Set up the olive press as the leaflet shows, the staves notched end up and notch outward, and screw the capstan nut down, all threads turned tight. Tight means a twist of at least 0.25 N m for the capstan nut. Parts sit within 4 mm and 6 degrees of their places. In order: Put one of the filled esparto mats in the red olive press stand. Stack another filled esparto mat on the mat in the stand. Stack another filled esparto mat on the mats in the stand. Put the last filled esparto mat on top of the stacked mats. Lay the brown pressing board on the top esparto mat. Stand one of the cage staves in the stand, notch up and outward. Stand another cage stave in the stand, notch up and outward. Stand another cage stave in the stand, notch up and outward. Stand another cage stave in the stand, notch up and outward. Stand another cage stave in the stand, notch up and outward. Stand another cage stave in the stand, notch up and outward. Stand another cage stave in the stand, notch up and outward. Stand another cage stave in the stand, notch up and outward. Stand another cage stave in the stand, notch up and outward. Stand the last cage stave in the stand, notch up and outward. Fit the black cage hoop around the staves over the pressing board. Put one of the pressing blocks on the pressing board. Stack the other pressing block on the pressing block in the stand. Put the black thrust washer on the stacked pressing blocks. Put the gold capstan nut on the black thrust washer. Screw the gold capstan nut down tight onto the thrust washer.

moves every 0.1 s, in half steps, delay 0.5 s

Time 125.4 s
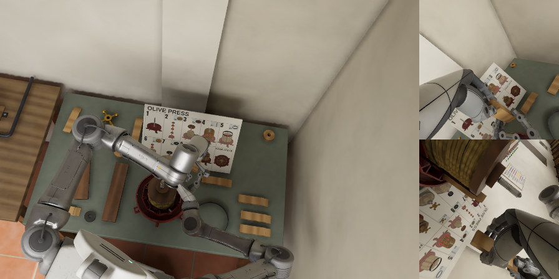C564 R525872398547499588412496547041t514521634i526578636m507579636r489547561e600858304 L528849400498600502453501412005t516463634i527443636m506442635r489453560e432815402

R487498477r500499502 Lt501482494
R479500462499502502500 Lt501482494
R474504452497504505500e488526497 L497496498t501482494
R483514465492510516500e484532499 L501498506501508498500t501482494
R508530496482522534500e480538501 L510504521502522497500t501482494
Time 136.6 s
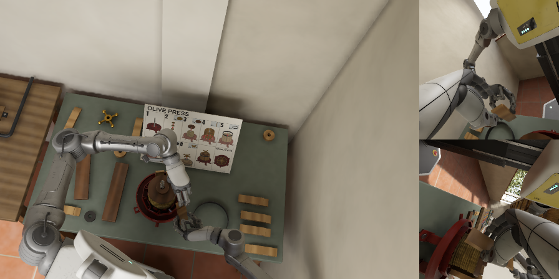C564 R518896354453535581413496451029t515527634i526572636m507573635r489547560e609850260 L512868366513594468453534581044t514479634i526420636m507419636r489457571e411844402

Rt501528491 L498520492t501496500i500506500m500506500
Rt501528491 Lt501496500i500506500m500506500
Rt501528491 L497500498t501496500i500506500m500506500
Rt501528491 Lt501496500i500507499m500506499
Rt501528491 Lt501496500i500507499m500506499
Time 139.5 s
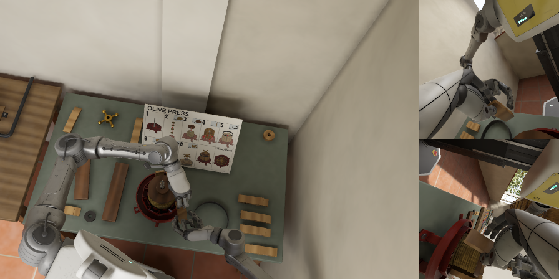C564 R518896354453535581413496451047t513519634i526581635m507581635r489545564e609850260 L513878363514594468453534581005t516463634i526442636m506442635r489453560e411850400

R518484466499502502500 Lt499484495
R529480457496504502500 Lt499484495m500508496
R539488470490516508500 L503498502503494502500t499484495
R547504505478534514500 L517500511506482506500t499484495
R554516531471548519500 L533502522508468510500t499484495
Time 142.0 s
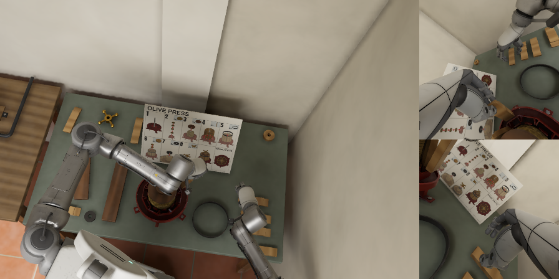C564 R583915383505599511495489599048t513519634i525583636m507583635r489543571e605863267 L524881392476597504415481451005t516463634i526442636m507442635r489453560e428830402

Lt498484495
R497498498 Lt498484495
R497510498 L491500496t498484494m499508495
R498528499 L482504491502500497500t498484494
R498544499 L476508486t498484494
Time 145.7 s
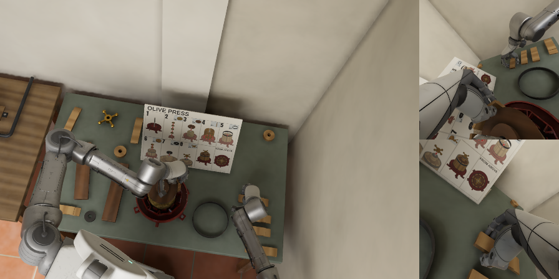C564 R589935387500600500512500599038t514523634i525577635m506578635r489543571e599873275 L511890391502600501412502452007t516465634i526442636m508442635r489453560e402845401

Rt502528491i498485496r500500497 Lt498510500i500486500m500486500r500503507
Rt502529490i498483495m499484494r500500497 Lt498511500i500486500m499486500r500503507
Rt502529490r500500497 Lt498509500i500489500m499489500r500501506
Rt502529490r500500497 Lt499505500
Rt502530490m500485495r500501497 Lt500501500r500500503
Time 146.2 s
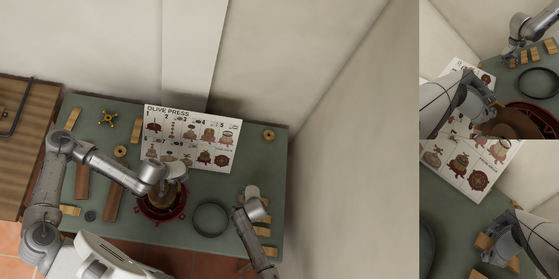C564 R589935387500600500512500599030t515528633i526574635m507575635r489543569e599873275 L511890391502600501412502452014t516468634i525438636m508438635r489453560e402845401

Rt502530490r500501497 Lt500499500
Rt502530490r500501497
Rt502530490 Lt500499500
R498484499t502530490r500501498 L497494498
R498462499t502530490 L497486498
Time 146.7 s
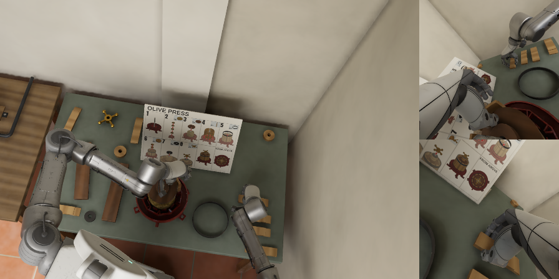C564 R589935387500600500512500599029t515528634i525573635m506574634r489544565e599873275 L511890391502600501412502452044t513481634i525420636m507420635r489456570e402845401

R497436498503498499500t502530490r500502499 L497470498
R495412497t502530490 L497452498
R482416491509486494500t502530490 L502444494499510497500
R464442481522470486500t502530490 L507450486500530493500e487460508
R451468472530456479500t502530490 L513464477499548490500
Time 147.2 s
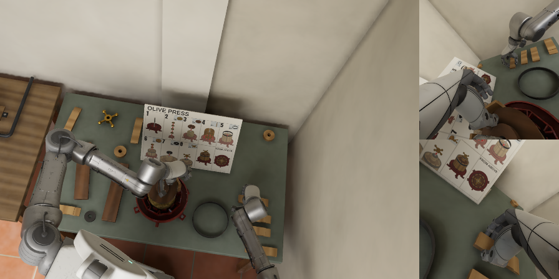C564 R589933387500600500512500599029t515528634i525573635m507574635r489545561e600872275 L511889390502600501412502452043t514479634i525420636m507420635r489457571e402845402

R444482468534448477500t502530490 L517472475498558489500
R441488466537446477500t502530490 L518478473496564488500
R444492465539446478500t502530490 L518480473496564488500
R444492465539444478500t502530490 L519480474496564488500
R446492466537444477500t502530490 L520480473496564488500
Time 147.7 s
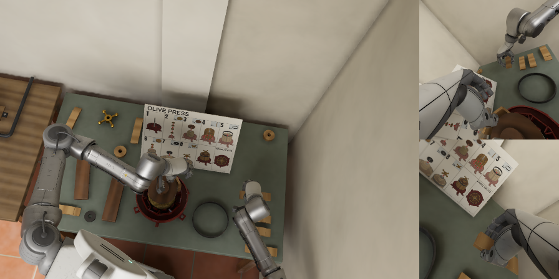C564 R584915385507599512496488599029t515528634i525573635m507574635r489547560e604865266 L513878389505600501406505465043t514479634i525420636m507420635r489457571e400836404

R447492467537446477500t502530490 L520480473496564488500
R447492467539446478500t502530490 L519480474496562488500
R447492467539444478500t502530490 L520480473496564488500
R447494467537444477500t502530490 L522480471496564488500
R448492470537444477500t502530490 L519488472497558491500
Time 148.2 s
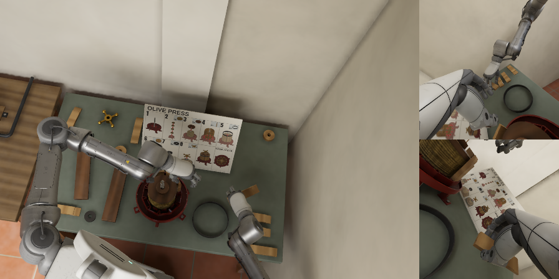C564 R570912378512586549446464576029t515528634i525573635m507574635r489547560e603863251 L518872381513599493403514522043t514479634i525420636m507420635r489457571e402825405

R449492471537444477500t502530490 L517506475497544493500
R449492471537444477500t501530490 L510514481499528494500
R451492472537444477500t501530490
R451492472537444477500t501530490i498485496 L498500496500504500500
R450490474537444477500t501530490
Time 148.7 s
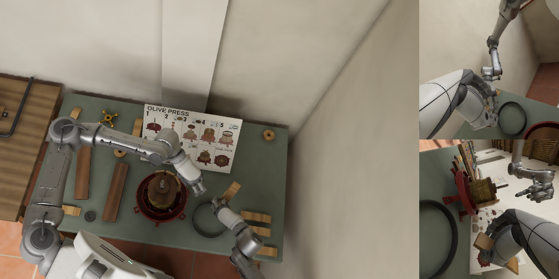C564 R556908371496562579411462526029t515528634i525573635m507574635r489547560e605857249 L525868374517597482433525570043t514479634i525420636m507420635r489457571e416829404

R457492478533450479500t501530490
R465494484525460483500t501530489
R476496489517474489500t501530489
R489498495506488494500t501530489
R497498498t501530489
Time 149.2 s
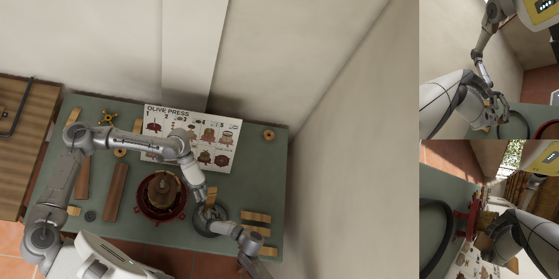C564 R542905364465536586406485469029t515528634i525573635m507574635r489547560e608853257 L527870371516596479447527581043t514479634i525420636m507420635r489457571e421833403

Rt501530489
Rt501530489
Rt501529489 L499506497t500497500i500504500m500503500
Rt501529489 L501518496t501495500i500506500m500504500
Rt501529489 L503528492m500504500
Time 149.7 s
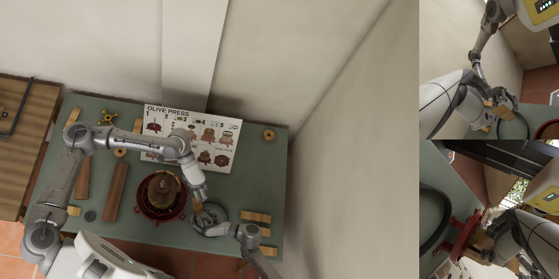C564 R535904361447527581416501445029t515528634i525574635m507574635r489547560e609852262 L527870371516596479447527581043t514479634i525420636m507420635r489457571e422833403

Rt501529490 L504532491t501496500i500506500m500504500
Rt501529490 L502532489t501497500i500506500m500504500
Rt501529490 L501530491t500497500i500506500m500504500
Rt501529490 L500522493t501497500i500506499m500504500
Rt500529490 Lt501497500i500506499m500504500
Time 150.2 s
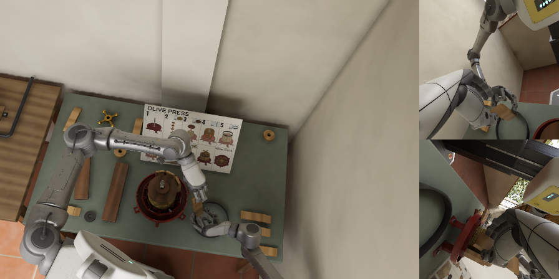C564 R535904361447527581416501445029t515528633i525574635m507574635r489547560e609852262 L528873371516596478447527581035t514475634i525425636m507423635r489457571e422835403

Rt500529490 Lt501496500i500505500m500504500
Rt500529490 Lm500504500
Rt500529490 Lt501496500i500504500m500504500
Rt500529490 Lt501496500i500505500m500504500
Rt500529490 Li500505500m500504500
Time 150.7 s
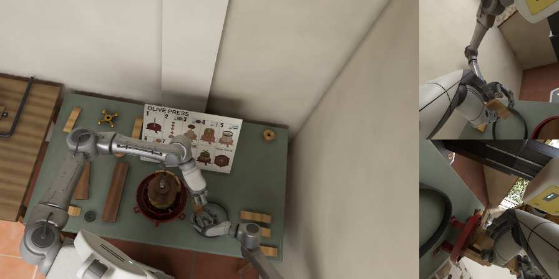C564 R535904361447527581416501445029t515528633i525573635m507574635r489547560e609852262 L529880369516596478447527581023t515471634i525434635m507429635r489457571e423839402

Rt500529490 Lt501496500i500505500m500505500
Rt500529490 Li500505500m500505500
Rt500529490 Lt500501500i500500499m500505500
Rt500529490 Li500500499m500505500
Rt500529490 Lm500505500
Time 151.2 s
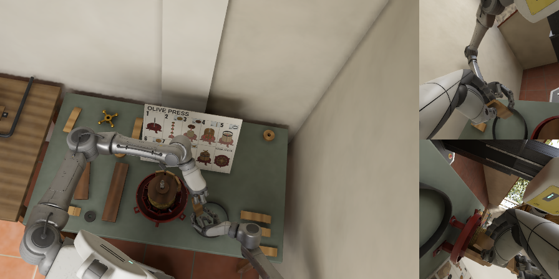C564 R535904361447527581416501445029t515528633i525573635m507574635r489547560e609852262 L529880369516596479447527581011t516465634i526440636m507435635r489457571e423839402

Rt500529490 Lt501495499i499503499m500500499
Rt500529490 Lt501488497i499506499m500502498r500500498
Rt500529490i499485496 Lt502482494i498509497m500505496r500500497
Rt500529490 Lt502483495i498509497m499507496r500500497 B498503495
Rt500529490 Lt501484495i498510496m499508496r500500497 B494511482
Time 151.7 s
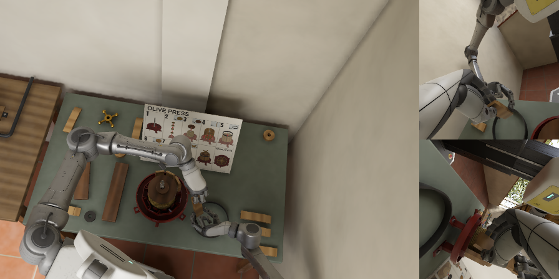C564 R535904361447527581416501445029t515528633i525573635m507574635r489547560e609852262 L529880369516596479447527581009t516467634i526441635m507442636r489457571e423839402

Rt500529490 L495498497t501484495r500500497 B488522464
Rt500529490 Lt501484495m500507497r500500497 B483531449
Rt500529490 Lt501484495r500500497 B480537441
Rt500529490 Lt501484495r500499497 B480537440
Rt500529490 Lt501484495r500499497 B482533445
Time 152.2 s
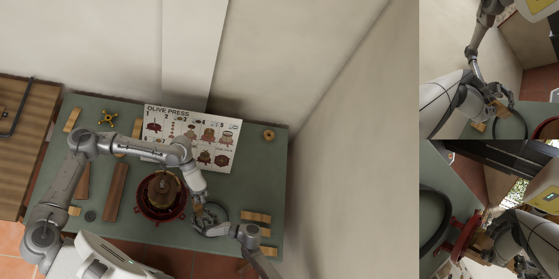C564 R536904358450527582415501448029t515528633i526573635m507574635r489547560e606852258 L530880366515596478450527582005t516464634i526443635m506442634r489457567e424839402

Rt499529490 Lt501484495 B486526458
Rt499529490 Lt501484495r500499498 B491515475
Rt499529490 Lt501484495
Rt499529490 Lt501484495r500499499
Rt499529490 Lt502484495r500498499
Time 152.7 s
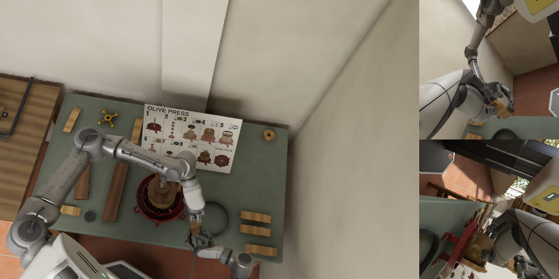C564 R530904338467527590406502465029t515528633i526573635m507574635r489547560e581852225 L526880347511596476467527590005t516464634i527443635m507442635r489456563e431839403

Rt499529490 Lt502484495
Rt499529490 Lt502484495
Rt499529490 Lt502484495
Rt499529490 Lt502484495
Rt499529490 Lt502484495i496510496m499506497
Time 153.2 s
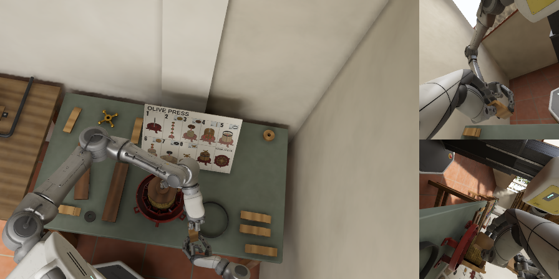C564 R531904334471527592405501470029t515528633i526573635m507574635r489547560e574852219 L527880343509596475471527592005t516464634i527443635m507442635r489454561e433839403

Rt499529490 Lt502484495
Rt499529490
Rt499515496i499492498m499492497
Rt500501500i500499500m500499500 Lt502484495
Rt500499500i500501500m500501500 Lt502484495
